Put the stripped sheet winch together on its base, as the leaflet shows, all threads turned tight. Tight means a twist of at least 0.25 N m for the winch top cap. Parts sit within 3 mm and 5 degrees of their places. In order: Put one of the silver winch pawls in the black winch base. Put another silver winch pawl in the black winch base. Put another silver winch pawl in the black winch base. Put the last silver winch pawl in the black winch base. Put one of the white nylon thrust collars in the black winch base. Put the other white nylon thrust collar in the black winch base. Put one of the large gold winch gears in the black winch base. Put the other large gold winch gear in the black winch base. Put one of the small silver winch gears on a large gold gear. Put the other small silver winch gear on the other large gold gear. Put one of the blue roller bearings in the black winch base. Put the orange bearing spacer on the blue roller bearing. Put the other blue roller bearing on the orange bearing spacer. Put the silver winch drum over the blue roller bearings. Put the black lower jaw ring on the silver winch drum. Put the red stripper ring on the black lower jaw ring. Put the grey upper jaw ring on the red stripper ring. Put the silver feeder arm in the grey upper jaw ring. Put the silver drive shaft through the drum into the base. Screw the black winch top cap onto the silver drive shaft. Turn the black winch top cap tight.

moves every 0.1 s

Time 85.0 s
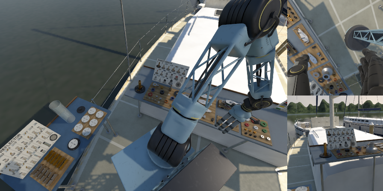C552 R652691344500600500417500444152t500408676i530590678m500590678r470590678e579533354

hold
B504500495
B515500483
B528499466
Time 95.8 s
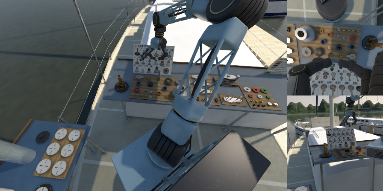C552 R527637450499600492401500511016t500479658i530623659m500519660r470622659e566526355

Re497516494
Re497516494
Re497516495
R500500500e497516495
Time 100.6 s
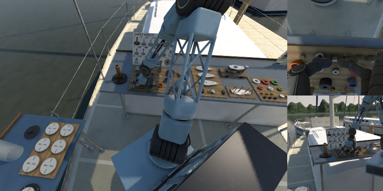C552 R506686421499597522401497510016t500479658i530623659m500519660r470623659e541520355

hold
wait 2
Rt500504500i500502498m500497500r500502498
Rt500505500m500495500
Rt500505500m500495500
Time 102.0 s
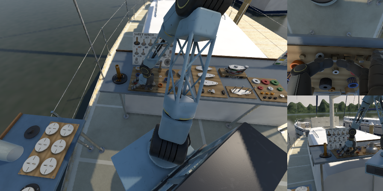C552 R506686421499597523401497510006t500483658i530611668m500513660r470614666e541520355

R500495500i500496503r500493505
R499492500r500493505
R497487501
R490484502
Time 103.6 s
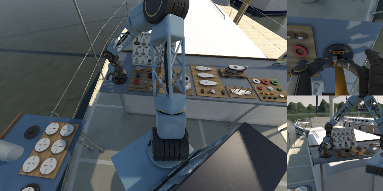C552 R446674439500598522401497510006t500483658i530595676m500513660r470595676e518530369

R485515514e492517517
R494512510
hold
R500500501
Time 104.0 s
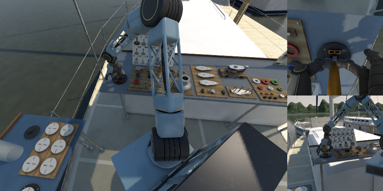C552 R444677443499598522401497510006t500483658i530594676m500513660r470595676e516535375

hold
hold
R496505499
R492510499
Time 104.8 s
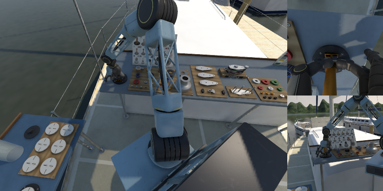C552 R441683443499597522401497510006t500483658i530594676m500513660r470595676e512538377

R500506499
R500505500
R500504500
hold
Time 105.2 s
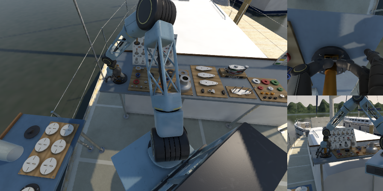C552 R441685443499597522401497510006t500483658i530594676m500513660r470595676e511539378

hold
R500500500
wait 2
Rt500504498m500494498
R500499500t500501499m500498499
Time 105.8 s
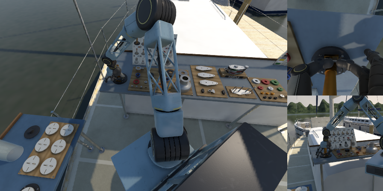C552 R441685443499597522401497510006t500483658i530594676m500513660r470595676e511539378

R500498500t500499500m500501500
R501497500
R501491499t500498500m500502500
R503485498t500496500i500511495m500504500r500511494
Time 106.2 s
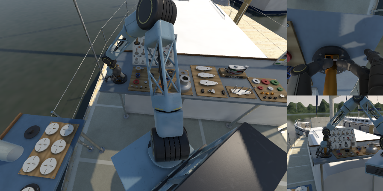C552 R441683442499597523401497510008t500482658i530594676m500514660r470595676e512538377

R512484495i500516491m500505500r500520489
R524487492i500520488r500520488
R538490486i500518488r500517488
R548491482i500514490r500511491e530479479
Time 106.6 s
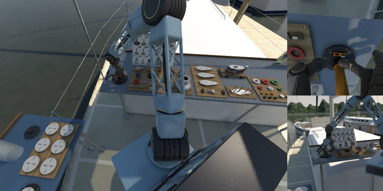C552 R451678439499597523401497510016t500479658i530616664m500519660r470616663e518531370

R555494479i500508494r500508494
R559497478i500504497
R558500478
R556502479i500501499
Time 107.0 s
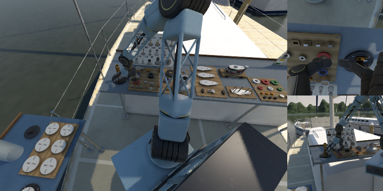C552 R473676431499597523401496509017t500479658i530624657m500519660r470625657e531522359

R549505482
R540507485e518494488
R529510489
R520511492
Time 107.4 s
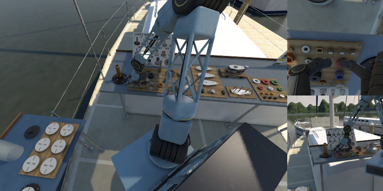C552 R492678423499597523401496510017t500479658i530623659m500519660r470624657e538519353

R509508496
hold
R500500500
hold
R500501500
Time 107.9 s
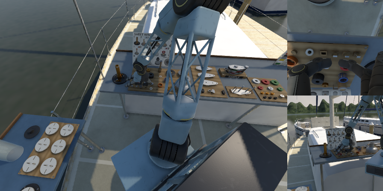C552 R496681422499597523401497510017t500479658i530623659m500519660r470624657e538519353

R499506499
R499511499
R500511499
R500509500
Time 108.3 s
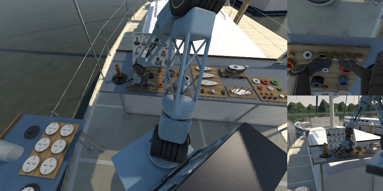C552 R496685421499597522401497510017t500479658i530623659m500519660r470624657e536521356

R500506500
R500503500
R500501499
hold
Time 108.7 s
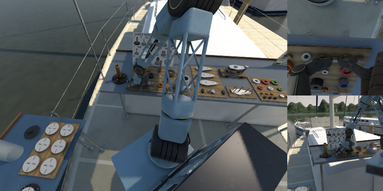C552 R496686422499597523401497510017t500479658i530623659m500519660r470624657e535521357

hold
hold
Rt500504500i500502498m500496500
Rt500505500m500495500
Rt500505500m500495500
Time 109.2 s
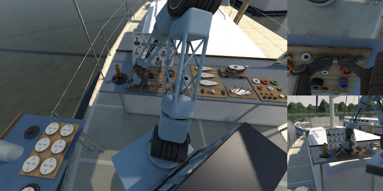C552 R496686421499597523401497510013t500480658i530623659m500517660r470624657e535521357

Rt500504500m500495500
Rt500504500m500495500
Rt500499499m500499499
Rt500501498i500501499m500496497r500499501
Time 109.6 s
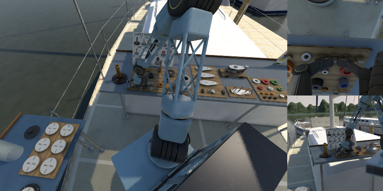C552 R496686421499597523401497510006t500484659i530622659m500514661r470624657e535521357

Rt500503497i500497502m500493495r500495504
Ri500493506m500493496r500491508
R500498500t500505497i500492506m500492496
R500496500i500494504r500492506
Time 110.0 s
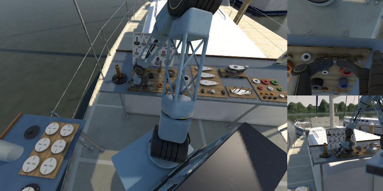C552 R496686421499597523401497510006t500483658i530614666m500513660r470617664e535521357

R500494500i500495503r500492506
R499492501i500494504r500492505
R497488501i500492505r500494504
R491486503
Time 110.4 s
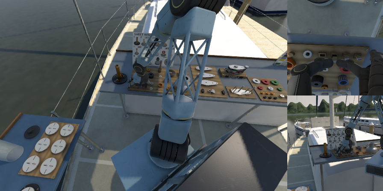C552 R496683422499597523401497510006t500483658i530608670m500513660r470608670e537520355

R480486506r500495503
R468488511
R457489515i500498501e488507512
R449490518e484510517
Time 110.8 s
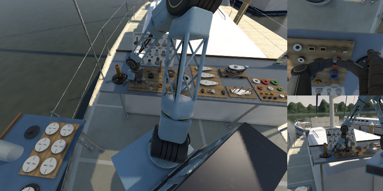C552 R485678425499597522401497510006t500483658i530602673m500513660r470603673e534521356

R445492519r500498501e479512520
R445494519e477514521
R447496519i500498501r500498501e477516521
R453499519
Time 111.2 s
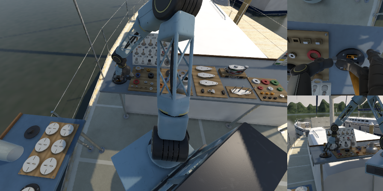C552 R459674434499598522401497510006t500483658i530601674m500513660r470601674e524527366

R460501517
R470504515
R479507513
R488507509
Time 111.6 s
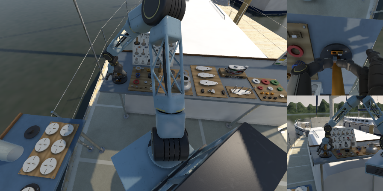C552 R445676441499598522401497510006t500483658i530600675m500513660r470601674e516534373

R495504504
hold
R501499500
hold
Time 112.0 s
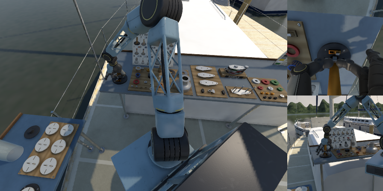C552 R444677442499597522401497510006t500483658i530600675m500513660r470601674e515535374

hold
R504505499498500499500
R508510498497500497500
R507513499497500498500
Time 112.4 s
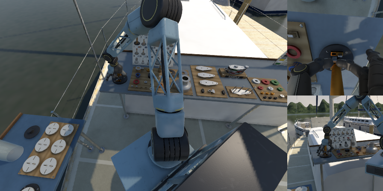C552 R446680441501598520400500510006t500483658i530599675m500513660r470601674e515536375

R503511499
R501508500
R501505500
R500504500
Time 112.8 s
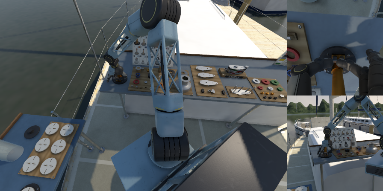C552 R447683442501598519400500510006t500483658i530599675m500513660r470601674e515538377

R500503500
R500503500
hold
hold
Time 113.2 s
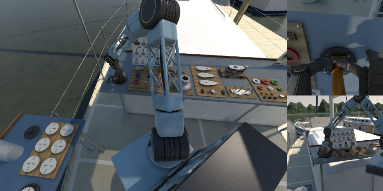C552 R446684442501598519400500510006t500483658i530599675m500513660r470601674e515539377

hold
Rt500503499m500496498r500499500
Rt500500499m500499500r500501500
R500499500t500499500m500501500r500501500
R500497500
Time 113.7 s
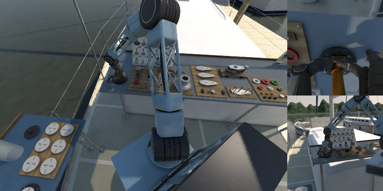C552 R446684442501598519400500510007t500483658i530599675m500513660r470602674e515538377

R500488500t500498500m500502500e505496497
R500478499500503500500t500495500i500512493m500506500r500509494e506491492
R501465497500516500500t500496500i500518488m500505500r500511493e499483482
R501456495501530500500t500498500i500518487r500517487e490477474
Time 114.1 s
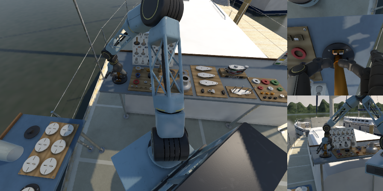C552 R447673441504598519403499526016t500479658i530612667m500518660r470610669e516534373

R501453491501540500500i500512491r500515489e485476470
R502455486500545500500i500509493r500511491e483478471
R505460481500547499500r500506495e484481472
R506465478500548499500r500503497e487484474
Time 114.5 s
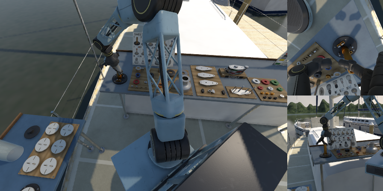C552 R448654434515598513441498581017t500479658i530624658m500519660r470623658e510524360

R509474473500548499500i500501499
R512481471500548500500
R516491469499548499500
R520501470499547499500
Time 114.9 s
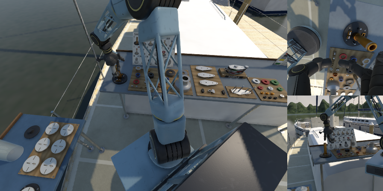C552 R453647423520598502500498600017t500479658i530623658m500519660r470624657e506518350

R522513476499547499500i500502498e501496495
R524521482499547499500e502501503
R525528491499547499500e501505509
R524533498500548499500e500509515
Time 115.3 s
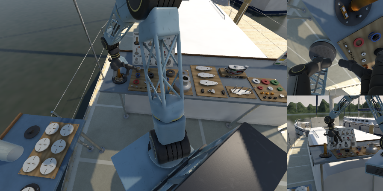C552 R464657414517598486572497569017t500479658i530623659m500519660r470624657e506518349

R524536506500548499500
R524538512500546500500
R521537516500541500500
R518534517500535500500
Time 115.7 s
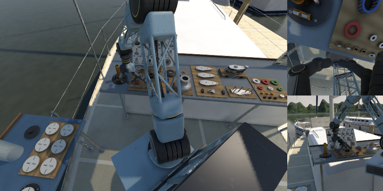C552 R473673419505597478599497510017t500479658i530623659m500519660r470624657e506524359

R513528515500524500500
R509522511500514500500
R504512505500506500500
R501503502
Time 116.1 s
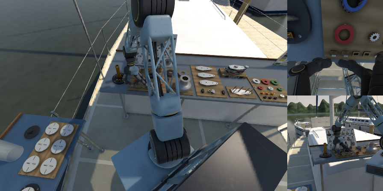C552 R476681423501597476599497490017t500479658i530623659m500519660r470624657e506529366

R500499500501500500500
hold
hold
R498502501
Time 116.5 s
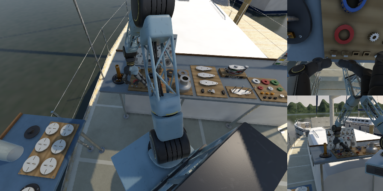C552 R476681423501597477599497490017t500479658i530623659m500519660r470624657e506529366

R497504502
R497508502
R499510500e502505507
R500509500
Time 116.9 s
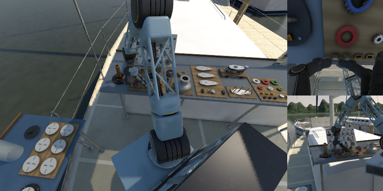C552 R475684424501597477599496490017t500479658i530623659m500519660r470624657e506531368

R501507500
R499505500
R499504499
hold
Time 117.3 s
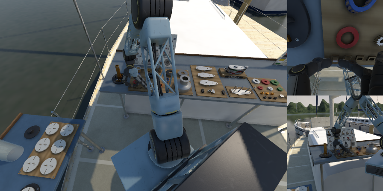C552 R475686424501597477599497490017t500479658i530623659m500519660r470624657e506532370

hold
hold
Rt500503500i500502498m500496500
Rt500505500m500495500
Rm500495500
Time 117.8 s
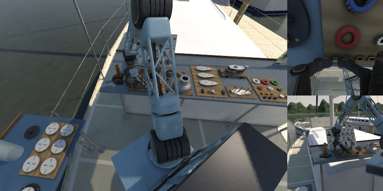C552 R475687424501597477599497490012t500481658i530622659m500516660r470624657e506532370

Rt500504500m500495500
Rt500503500m500495500
Rt500499500m500499500
Rt500500499i500502498m500496498r500499501
